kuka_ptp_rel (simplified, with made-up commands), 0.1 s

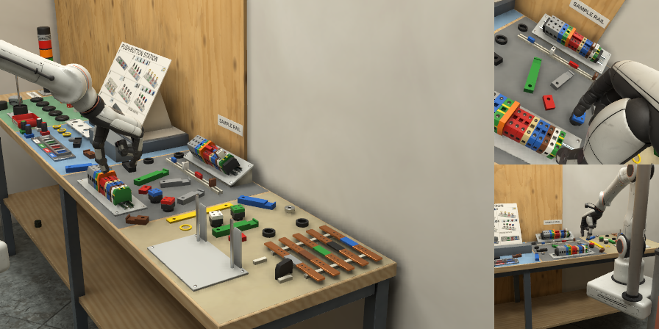R joints 30 -10 129 18 31 -33, 511 -173 905, 5 13 -99, 93 -37 0, 37, tips 21 26 177, 21 107 178, 9 62 104, -14 58 91, -31 56 80. Torso joints 379. Base. Camera -709 -1437 1532, 77 53 -34, 57 -82 0

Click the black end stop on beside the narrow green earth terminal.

GRIP(36.9)
SET_little({little_x 0.2, little_y -0.7, little_z 1.1})
